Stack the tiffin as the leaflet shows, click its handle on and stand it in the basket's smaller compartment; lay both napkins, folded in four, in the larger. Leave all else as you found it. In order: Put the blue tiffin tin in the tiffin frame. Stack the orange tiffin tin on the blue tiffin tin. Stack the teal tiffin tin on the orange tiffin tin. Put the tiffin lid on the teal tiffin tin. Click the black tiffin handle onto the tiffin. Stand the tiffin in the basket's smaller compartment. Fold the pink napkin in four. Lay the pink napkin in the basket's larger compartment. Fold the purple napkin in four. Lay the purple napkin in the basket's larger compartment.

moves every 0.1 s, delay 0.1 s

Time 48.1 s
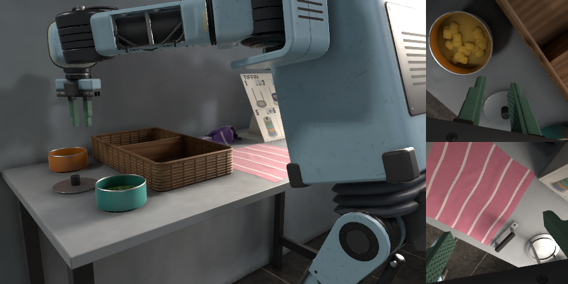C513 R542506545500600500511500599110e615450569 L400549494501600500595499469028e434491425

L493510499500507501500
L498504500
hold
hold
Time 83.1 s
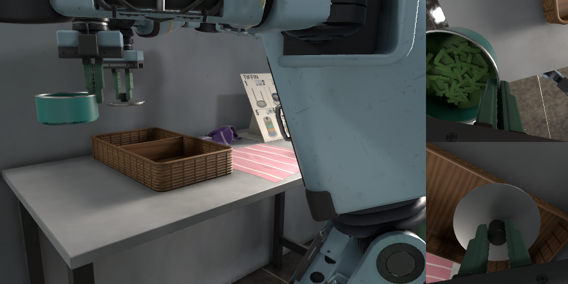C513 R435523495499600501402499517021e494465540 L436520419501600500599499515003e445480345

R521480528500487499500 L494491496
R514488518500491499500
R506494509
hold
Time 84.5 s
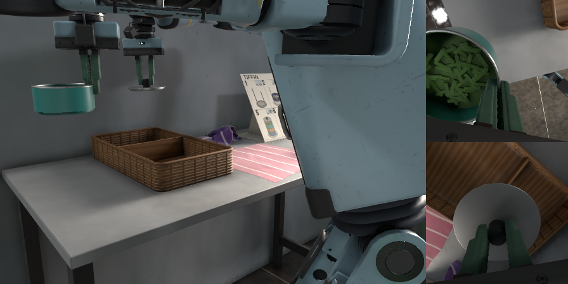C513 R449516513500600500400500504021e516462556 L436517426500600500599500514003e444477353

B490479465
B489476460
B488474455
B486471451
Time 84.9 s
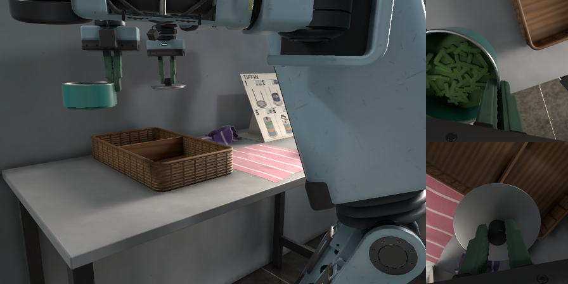C513 R463516529500600500401500513021e532462564 L443517443500600500600500505003e444477368

B485469447
B484467443
B483466440
B482464438
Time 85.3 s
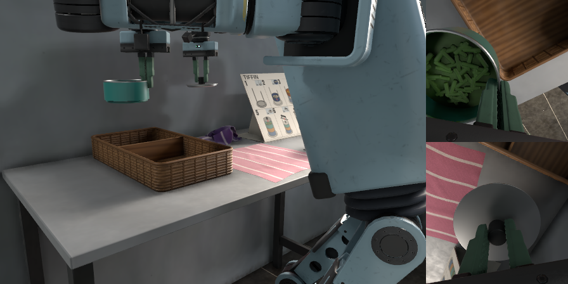C513 R495516556500600500405500530021e574462579 L459517475500600500599500486003e448477405

B482463437
R501499500 B481462435
B481462434
B481462433
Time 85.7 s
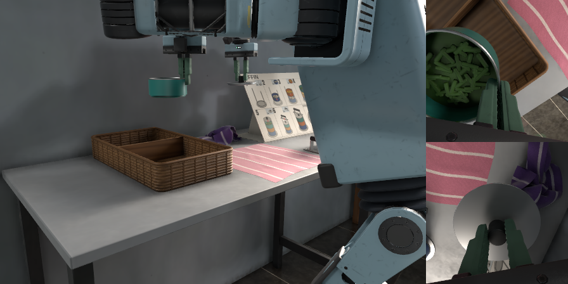C513 R528516575501600500411500546021e605462584 L480517501500600500595500470003e455477430

B481462435
B481463436
B482464437
B483465439
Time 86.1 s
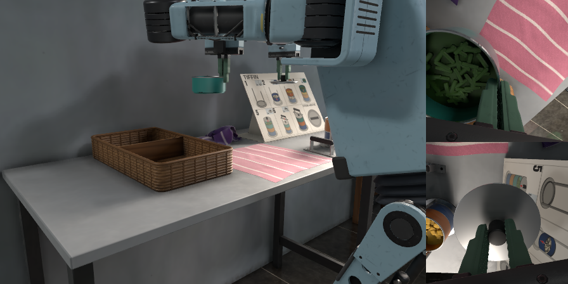C513 R571516590500600500422500562021e648462584 L509517527500600500588500452003e471477462

B484466442
B485468446
B486471449
B487473454
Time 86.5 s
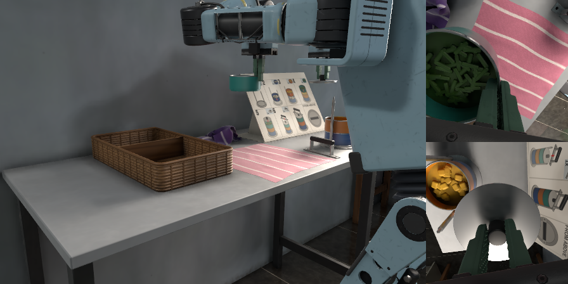C513 R611516596500600500434500575021e686462577 L539517545500600500578500437003e490477488

B488476458
B490479463
B492482468
B493484474
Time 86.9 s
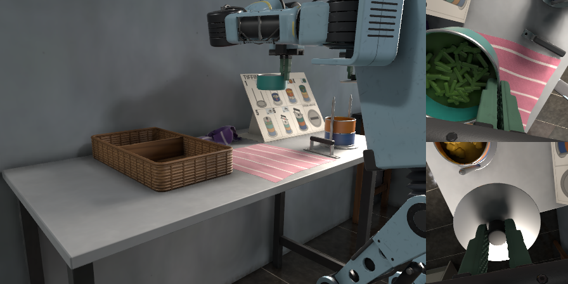C513 R641516595500600500444500583021e712462567 L562517554500600500569500428004e506477504

B495488480
B497492487
B498496493
hold
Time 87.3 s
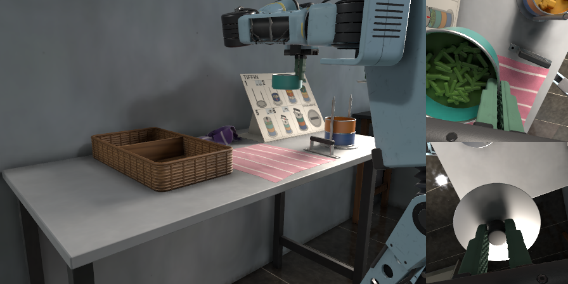C513 R655516594500600500449500586021e724462561 L575517558500600500565500424004e515477511

hold
hold
hold
hold
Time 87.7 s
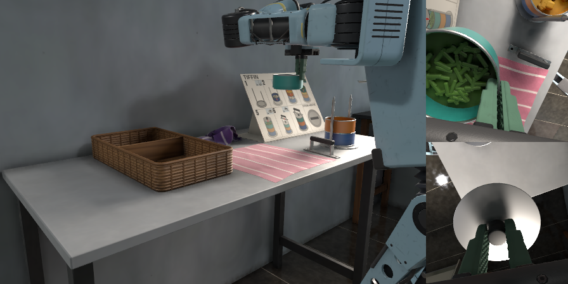C513 R655516594501600500450500586021e725462561 L575517558500600500564500424004e516477511

L507502503
L516506508
L530511515
L540514520500501500500
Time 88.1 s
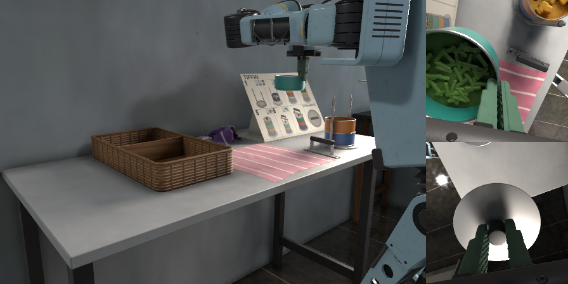C513 R655516594501600500450500586021e725462561 L578518559500600500564500423004e518478514

L545516522
L544516521501501500500
L534513516
L521508511e520500510
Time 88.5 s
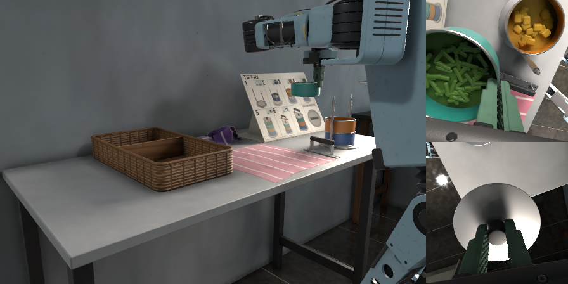C513 R656516594501600500450500586021e725462561 L596525568500600499563500423003e534481524

L510503505
L503500502
L500500500
hold
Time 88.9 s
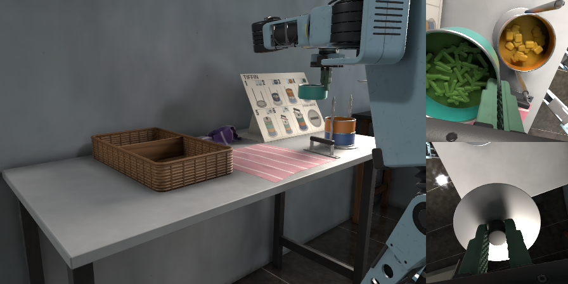C513 R656516594501600500450500586021e725462561 L602527571500600500563500423004e539481527

L501499499
L505501498
L511504497
L520508494
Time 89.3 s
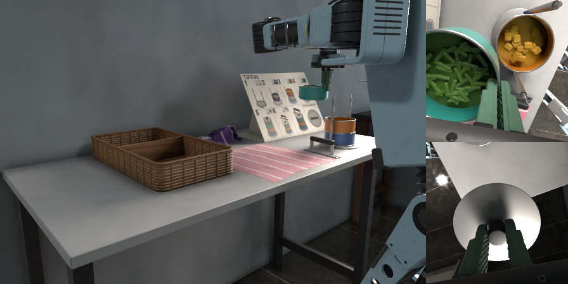C513 R656516594501600500450500586021e725462561 L603528570500600500563500423004e540482527

L528511491
L532513489
L530514488
L526516485
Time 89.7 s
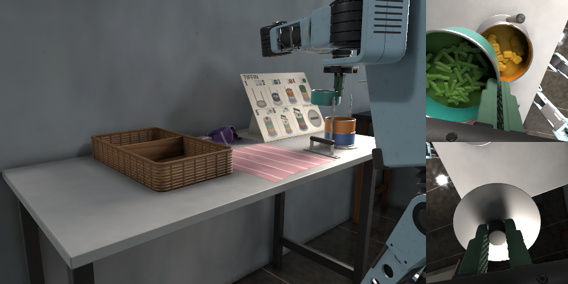C513 R656516594501600500450500586021e725462561 L615533566500600500563500423004e546484530

L521517484
L516516486
L512515488e506505502
L508511492
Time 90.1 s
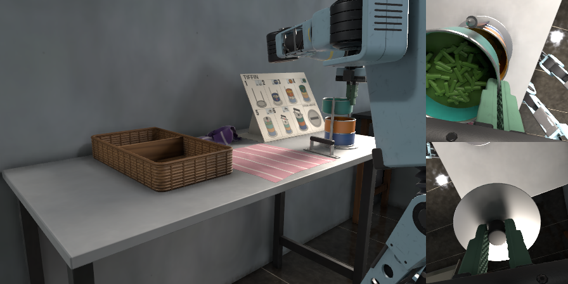C513 R656516594501600500450500586021e725462561 L624540560500600500563500422004e552489531

L504506495
L501502498
hold
hold
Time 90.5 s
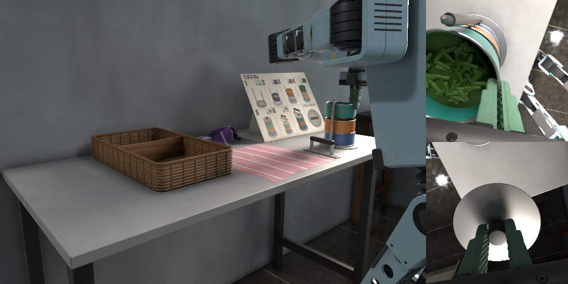C513 R656515594500600500450500586021e725462561 L625543558500600500563500422003e553490531

hold
L500501499
L500503499
L499505499
L499505500
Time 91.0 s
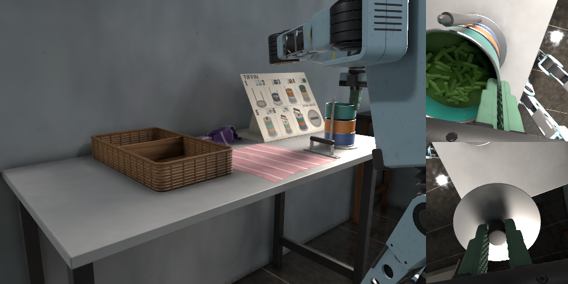C513 R656516594501600500450500586021e725462561 L625544558500600500563500422003e553491531

L499505500
L500505499500500500500
L500498500
L499495500
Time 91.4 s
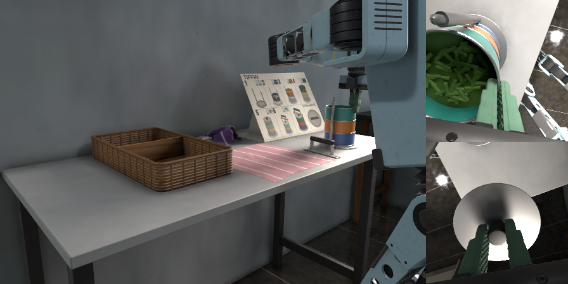C513 R656516594501600500450500586021e725462561 L625546558500600500563500422004e553492531

hold
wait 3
L500500500
L500501500
L501502500
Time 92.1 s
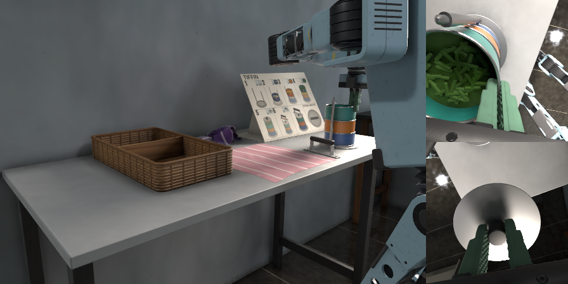C513 R656516594501600500450500586021e725462561 L625545558500600500563500422004e553491531

L501504500
L500505501
L500499500
hold
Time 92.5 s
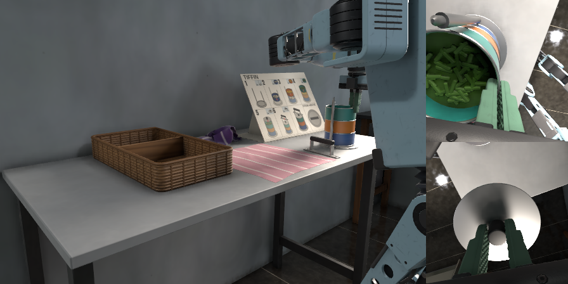C513 R656515594501600500450500586021e725462561 L625546558500600500563500422004e553492531

hold
hold
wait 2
L500500501500500500525
hold
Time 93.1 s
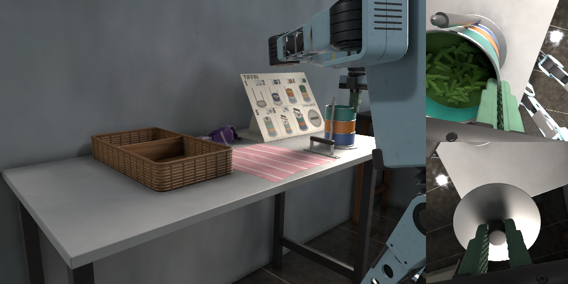C513 R656516594501600500450500586021e725462561 L625546558500600500563500422004e553492531

L500500500
hold
hold
hold
hold
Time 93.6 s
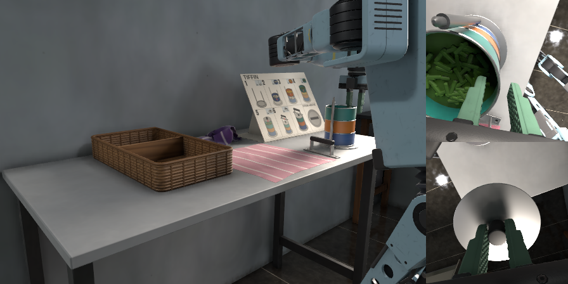C513 R656516594501600500450500586021e725462561 L625546558500600500563500422029e553492531

L500497500
L500490500
L500477499
L500464499500500500517
L497462497500495501500
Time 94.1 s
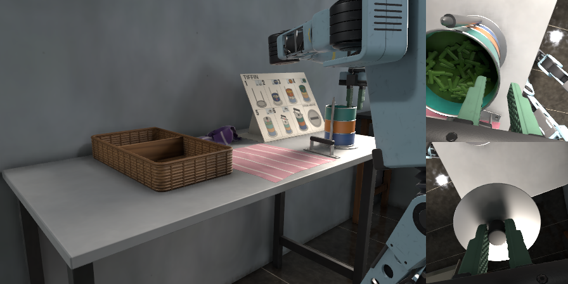C513 R656516594501600500450500586021e725462561 L625541558500600500563500422029e553490531

L492468492500489501500
L486479487500482500500
L482491483500476500500
R499500500 L479497481500472500500e476498492
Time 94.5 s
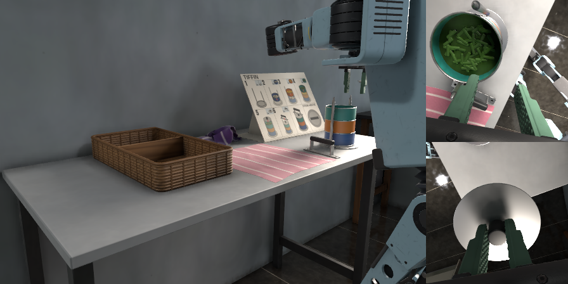C513 R656516594500600500450500586021e725462561 L621527554500600500577500436046e547483530

R497500499 L478500482500471500500e475498490
R487500495500499500500 L476500485500471500500
R473501490500497500500 L475500488500471500500
R458503485500496500500 L474505487500471500500
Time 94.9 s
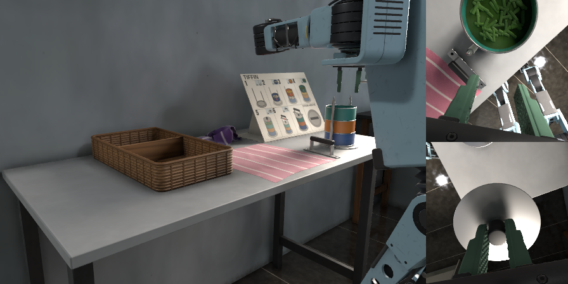C513 R653516593500600500449500586021e723462562 L613527548500600500595500469046e539483527

R447503482501495501500e459497510 L475511485500471500500
R441503479501495501500e453495508 L479523479500471500500
R441503478500495500500e448498506 L482535474500472500500
R444504479500494500500e449500503 L485541470500474500500
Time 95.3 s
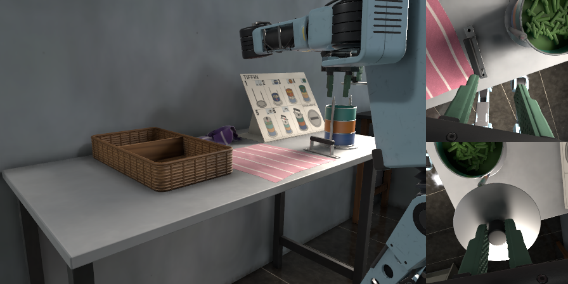C513 R632517586500600500443500582021e707461566 L602532541500600500599500512046e529487521

R450508479500495500500e454502500 L486544469500475500500
R466514480500496501500 L489536475500479500500
R485521482 L493525482500485500500
R500528487 L497515490500492500500
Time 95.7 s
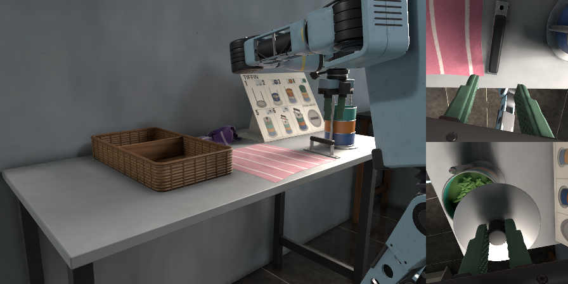C513 R611520577500600500438500578021e688462567 L596549529500600500589500546046e521497514

R506527491
R505522495
R502516497
R501509499
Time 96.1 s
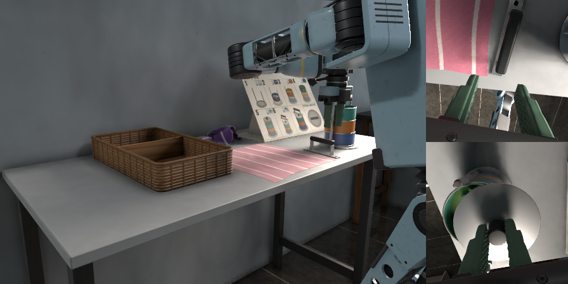C513 R612532573499600500437500578021e688467568 L595553526500600500585500553046e520500512

Re499497500
hold
hold
R501499498 L498504504500500500495
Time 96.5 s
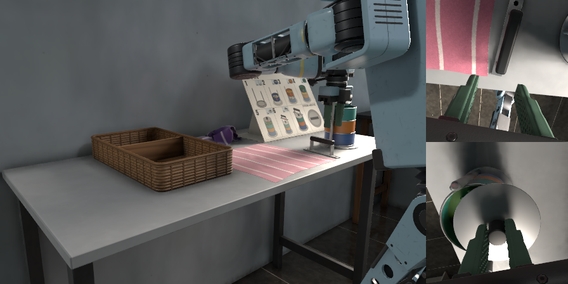C513 R612534572500600500437500578021e688468568 L595553526500600500585500553046e520500512

R502500497 L496510509
R504501495 L493517515500501500500
R505501493 L490522520
R506501492 L490526518500501500500e498506495
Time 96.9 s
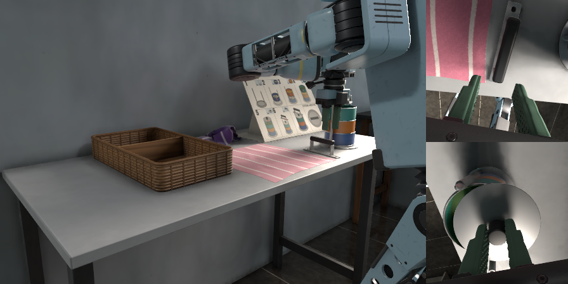C513 R613534571500600500437500578021e689468568 L594557530500600500585500552041e519502511

R506500491 L493527514
R505500493 L496525508
R503501496 L499523503
L500517501
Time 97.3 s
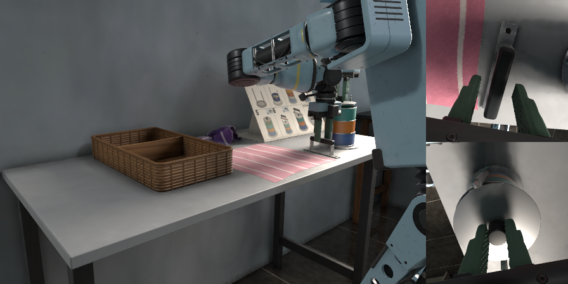C513 R615534568500600500437500578021e692467568 L591568536500600500586500551041e519506509

L500511501
hold
L500501500
L500500500500500500460
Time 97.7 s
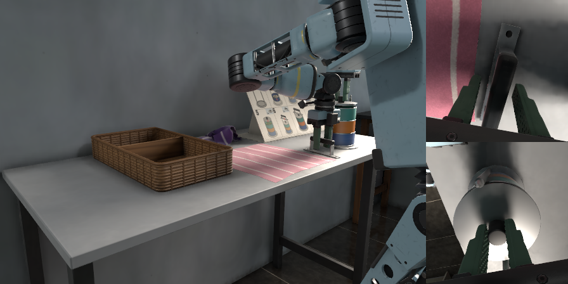C513 R616534567500600500437500578021e692467568 L590574536500600500586500551041e519508509

hold
hold
hold
hold
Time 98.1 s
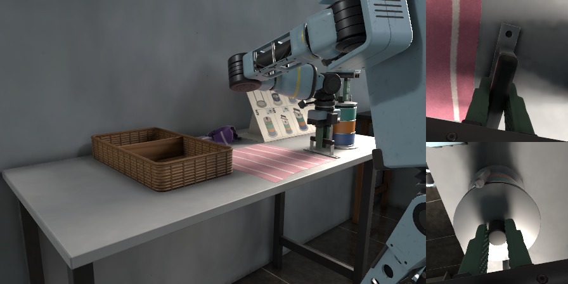C513 R616535567500600500437500578021e692467568 L590574536500600500586500551018e519508509

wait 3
R500501499
R500503499
R500505500
R500506500
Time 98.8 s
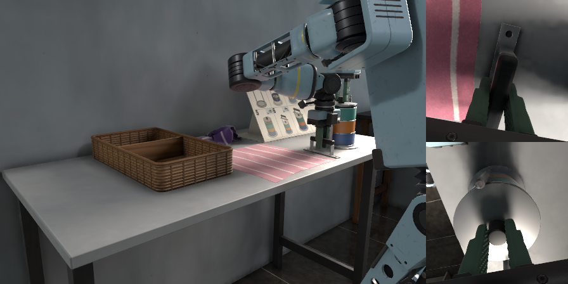C513 R616535567500600500437500578021e692468568 L590574536500600500586500551018e519508509

R500506500
R500506500
R500505500
R500499500
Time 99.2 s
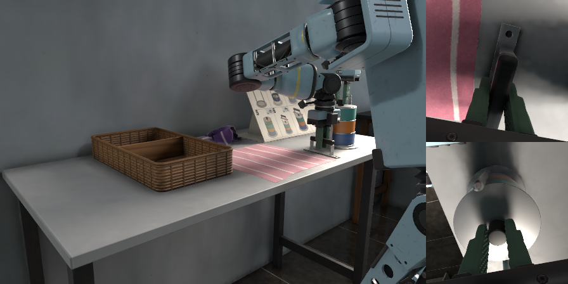C513 R615537567499600500437499578021e692469568 L590574536500600500586500551018e519508509

hold
hold
hold
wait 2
R500500500500500500519
